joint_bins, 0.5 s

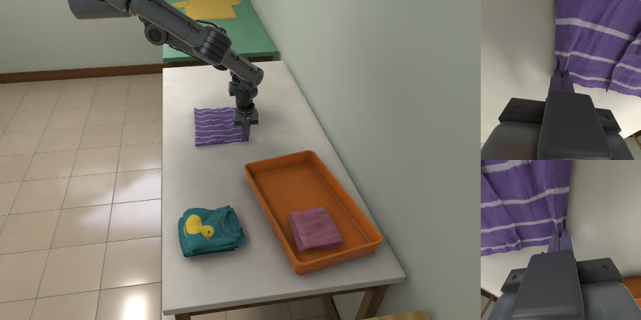R joints 58 13 -110 57 -51 -12 45, 454 -121 14, -1 0 -100, 100 0 -1, 4. L joints 13 -3 -17 62 -2 -75 -70, 469 115 14, 0 0 -100, -100 0 0, 5. Torso joints 608. Base. Camera 229 -1386 933, 12 77 -63, 99 -16 0

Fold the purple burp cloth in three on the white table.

128 128 128 128 128 129 128 14 128 128 128 128 128 128 128 14 128 128 128 128
